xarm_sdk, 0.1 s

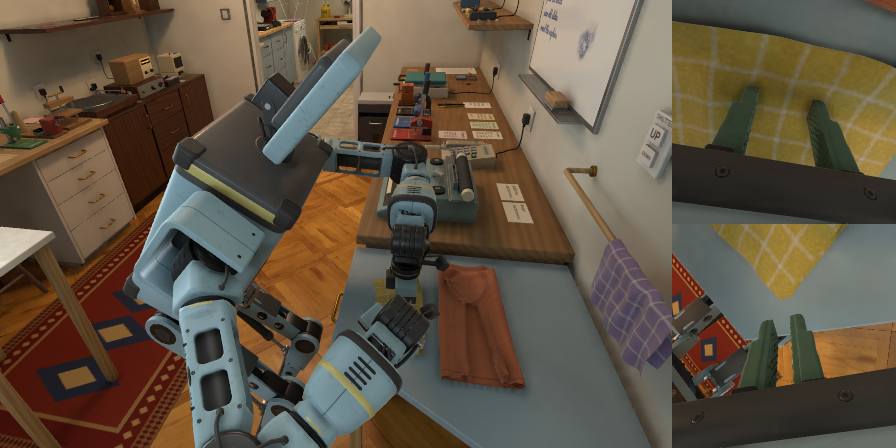R 384 -190 810, -20 50 -84, 73 -50 -47, 13. L 429 -29 754, 0 0 -100, 6 -100 0, 43. Base. Camera 424 -732 1459, -18 82 -55, 98 19 -4
right.set_servo_cartesian([383.7, -189.8, 809.9, -151.1, -15.3, 47.2])
right.set_gripper_position(99)
left.set_servo_cartesian([429.3, -29.0, 753.6, -179.9, -0.3, 3.7])
left.set_gripper_position(333)
base.move(0.0, 0.0, 0.0)

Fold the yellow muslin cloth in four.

right.set_servo_cartesian([383.9, -189.8, 809.7, -151.2, -15.2, 47.2])
left.set_servo_cartesian([429.3, -29.0, 767.6, -179.8, -0.3, 3.7])
left.set_gripper_position(335)
